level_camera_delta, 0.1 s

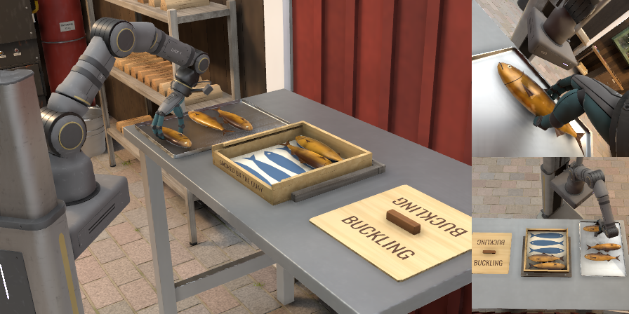R -220 641 1633, 0 100 0, -84 0 -55, 48, tips 13 8 105, 18 68 105, 4 68 106. Base. Camera 1525, -2 41 91, 100 5 0

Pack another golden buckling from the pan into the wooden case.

R500500500500500500484t500507500i500495500m500497500 B500500500
